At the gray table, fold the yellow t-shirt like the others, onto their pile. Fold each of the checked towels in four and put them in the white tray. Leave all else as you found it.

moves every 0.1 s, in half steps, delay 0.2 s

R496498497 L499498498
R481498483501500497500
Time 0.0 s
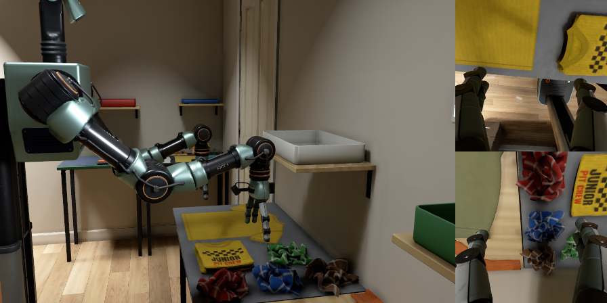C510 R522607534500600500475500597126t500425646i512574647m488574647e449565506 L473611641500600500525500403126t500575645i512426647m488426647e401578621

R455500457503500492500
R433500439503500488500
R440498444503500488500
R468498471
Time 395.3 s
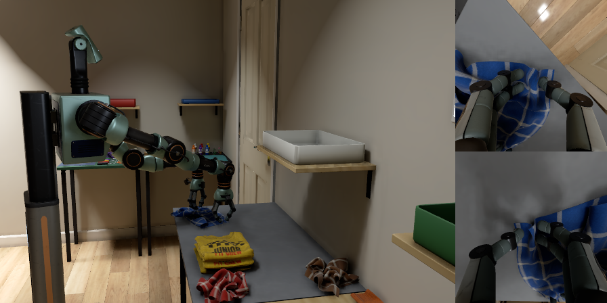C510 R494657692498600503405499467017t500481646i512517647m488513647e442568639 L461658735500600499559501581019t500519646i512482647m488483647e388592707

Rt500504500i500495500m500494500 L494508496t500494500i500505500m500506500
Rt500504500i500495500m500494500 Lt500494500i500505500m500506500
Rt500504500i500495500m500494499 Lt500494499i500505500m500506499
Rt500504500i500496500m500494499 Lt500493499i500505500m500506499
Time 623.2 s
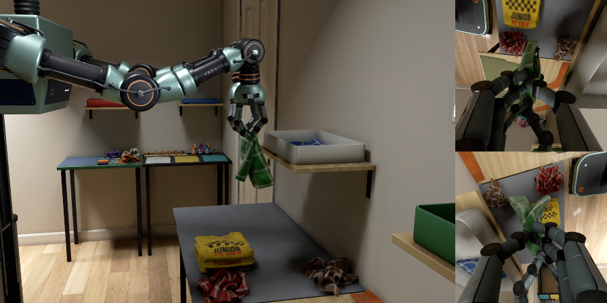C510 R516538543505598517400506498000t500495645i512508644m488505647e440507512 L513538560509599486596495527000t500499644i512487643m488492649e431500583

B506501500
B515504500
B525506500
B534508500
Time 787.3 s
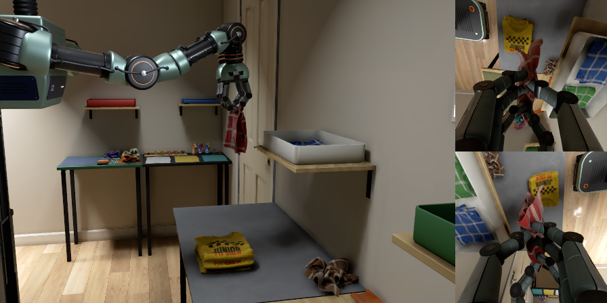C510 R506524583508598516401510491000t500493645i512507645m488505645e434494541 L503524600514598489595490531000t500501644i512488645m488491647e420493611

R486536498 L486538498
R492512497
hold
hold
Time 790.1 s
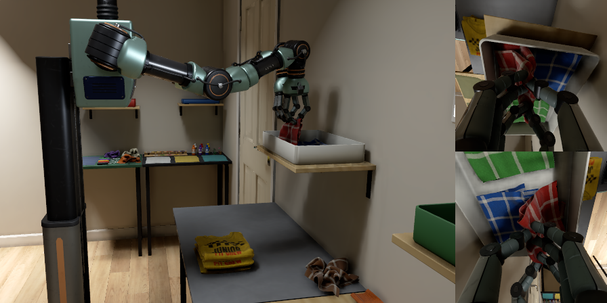C510 R558534601506599514401507491000t500493645i512507645m488505645e486502561 L554534619511599489595493530000t500501644i512488645m488491647e472502629

hold
hold
hold
hold
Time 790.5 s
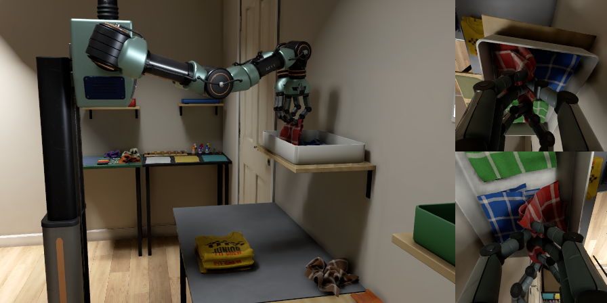C510 R559534602505599514401507491000t500493645i512507645m488505645e486501561 L555535619511599489595493530000t500501644i512488645m488491647e472501629

R510502498502500495500 L511500499502500495500
R529508500504500489500 L529506500501500488500
R538512500505500487500 L537512503502498486500
R536514501504502485500 L535516503502498486500
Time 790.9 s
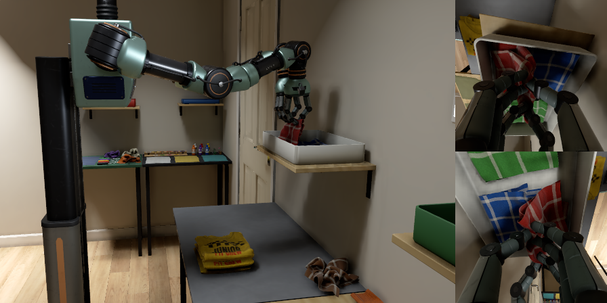C510 R561535601508599515401509491000t500493645i512507645m488505645e487501560 L557535619513599490595490530000t500501644i512488645m488491647e473501629

R532518502503502483500 L533518504504498485500
R528520502503500483500 L529520504503500483500
R524522504503500483500 L524522504503500483500
R522526505504502485500 L523526507504498485500
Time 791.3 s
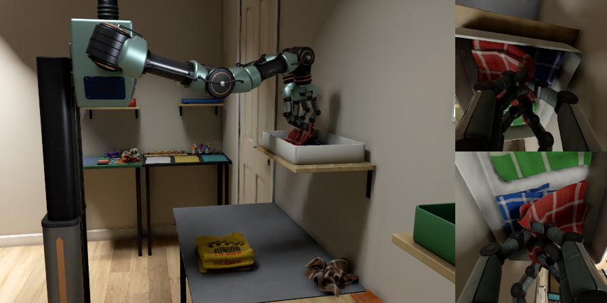C510 R569539602518597517402520492000t500493645i512507645m488505645e487501559 L566539620523597491593480531000t500501644i512488645m488491647e473499630

R522530505504502485500 L522528505504498485500
R522530505503502483500 L522530505503498483500
R520532504503500483500 L518532505503500483500
R515530504503500483500 L515530504503500483500
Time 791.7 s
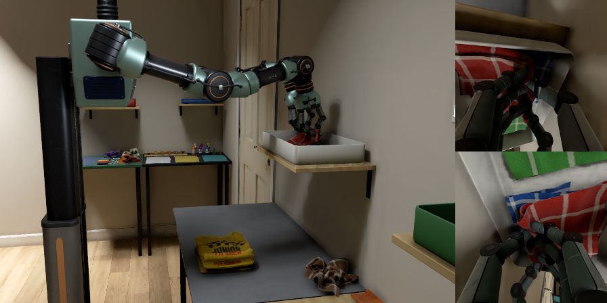C510 R575545603529594519405530494000t500493645i512507645m488505645e487503559 L572545621534594494590470531000t500501644i512488645m488491647e473500630

R507518501 L508516503
L498504501
R497496499
hold
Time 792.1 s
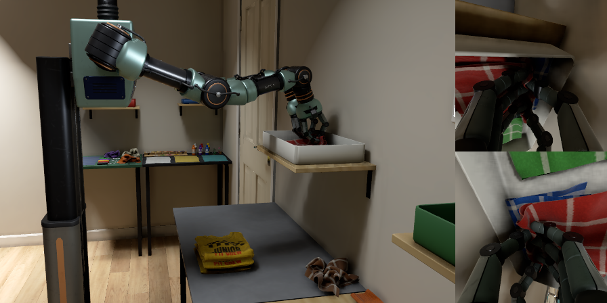C510 R579550604537591520408539494000t500493645i512507645m488505645e485508559 L576550622542591495587461531000t500501644i512488645m488491647e471506629

hold
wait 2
R495496498
hold
hold
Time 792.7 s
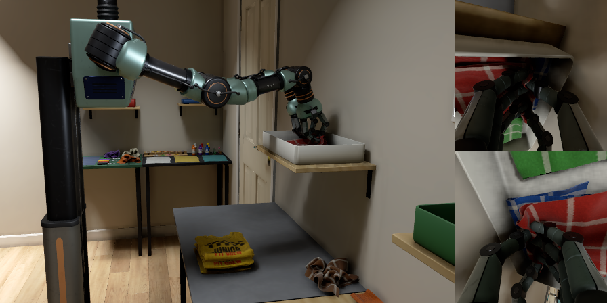C510 R579550604537591520408539494000t500493645i512507645m488505645e485508559 L575550622542591495587462531000t500501644i512488645m488491647e471506629

R495498498
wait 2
Rt500520488i500487494m500486493 L496498500502498499500t500483489i500511495m500519491
R497500499502502499500t500506495i500498498m500498498 L498500501t500498496i500503499m500506496
Rt500489500i500511501m500512501 Lt500516501i500493501m500492499
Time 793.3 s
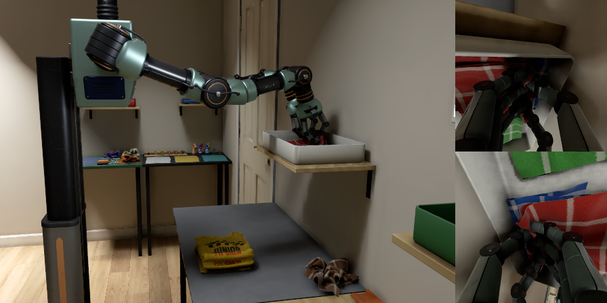C510 R579550604537591520408539494000t500493645i512507645m488505645e485508559 L575550622542591495587461531000t500501644i512488645m488491647e471506629

Rt500483501i500516502m500518502 L496496500499500498500t500522502i500489502m500486500
R497496499t500482502i500516502m500518502 Lt500523502i500489502m500485500
R497492499t500491501i500508501m500509501 L496494500t500511501i500494501m500491501
R497488499m500503500 L496492500t500503500m500497500
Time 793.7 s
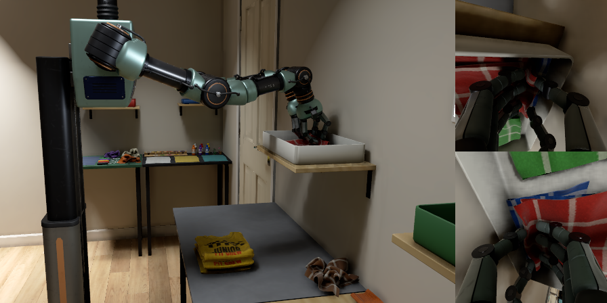C510 R579550604537590521408539495019t500481645i512518646m488517647e485508559 L576550622543590496586461531019t500518645i512481646m488482646e471505629

R497488499 L496488500
R497486499 L496484500
R495482498 L496480500
R493476499499500503500 L493476499501500502500
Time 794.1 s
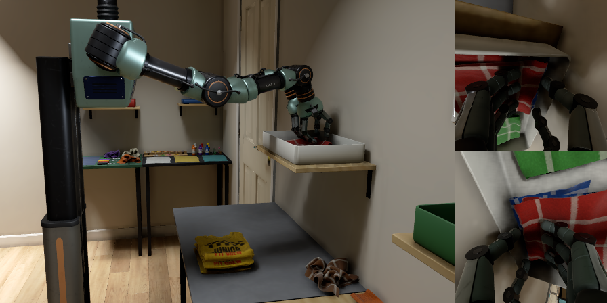C510 R580548604537590521408539495030t500476646i512523647m488523647e485507559 L576549622543590496586461531031t500525645i512477647m488477646e471505629

R490470498 L490470498500500504500
R488462497498498505500 L486464498498500505500
R481460493500498509500 L482458500497500508500
R477454480497500512500 L471454509497500512500
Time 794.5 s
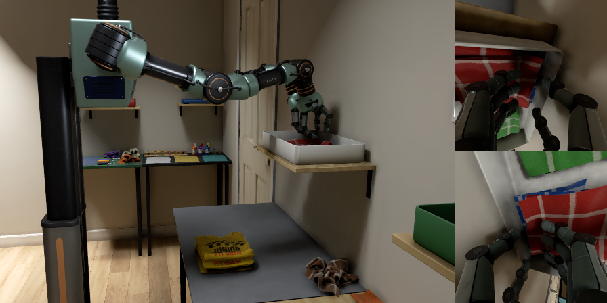C510 R579544604536591520407538495030t500476646i512523647m488523647e486505559 L576544621541591496587462531030t500524645i512477647m488477646e472503629

R472456465495500513500 L459456521498502514500
R468458451493498514500 L447460532499502516500
R461466441492498517500 L439466540500500518500
R460474435492500515500 L436474543501500517500
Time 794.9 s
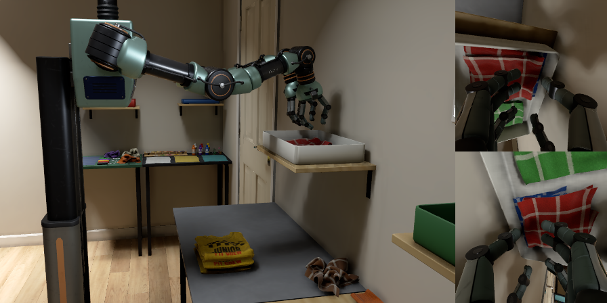C510 R575535599528594519405529494030t500476646i512523647m488523647e487502558 L570535624533594494590471531030t500524645i512477647m488477646e473500630

R459484433493500512500 L435484546502500514500
R465496435492500511500 L440494546504500514500
R471500443491500509500 L449502542505500511500
R484502466 L470502525503500507500
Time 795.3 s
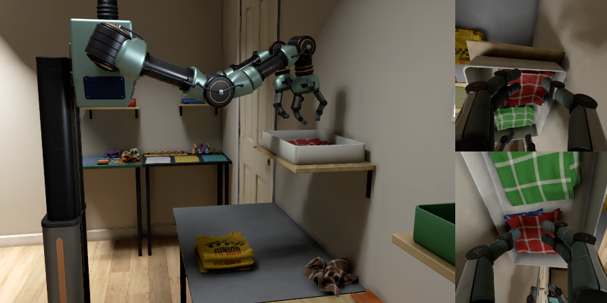C510 R567531586518597514402519492030t500476646i512523647m488523647e488507554 L557531634522597495593480531030t500524645i512477647m488477646e471506634

hold
R497500499 L496498502
R497498499
hold
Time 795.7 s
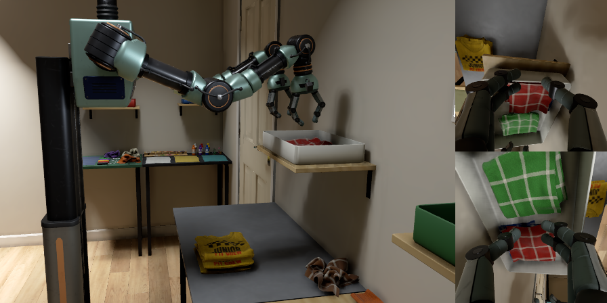C510 R564531580515598511402516491030t500476646i512523647m488523647e487510551 L552531638518598497594484531030t500524645i512477647m488477646e470510636

B499500500
B493500500
B481500500
B467500500
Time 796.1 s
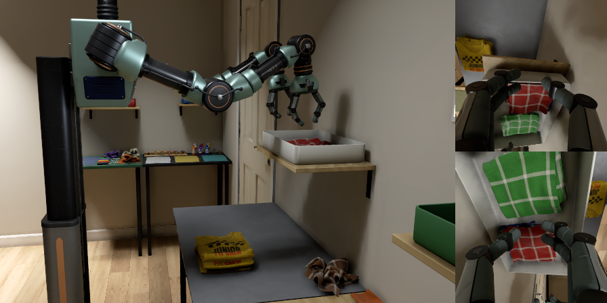C510 R564531580515598510402516492030t500476646i512523647m488523647e487510551 L552531639518598497594484531030t500524645i512477647m488477646e470510636

B455500500
B445500500
B438500499
B434500499
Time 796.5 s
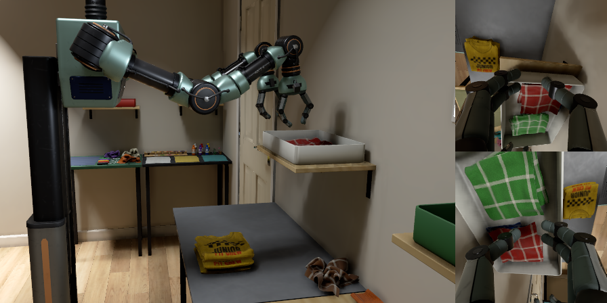C510 R551532577515598510402516492030t500476646i512523647m488523647e475511549 L538532636518598497594484531030t500524645i512477647m488477646e458511633

B435500500
B440500500
B445500500
B455500500
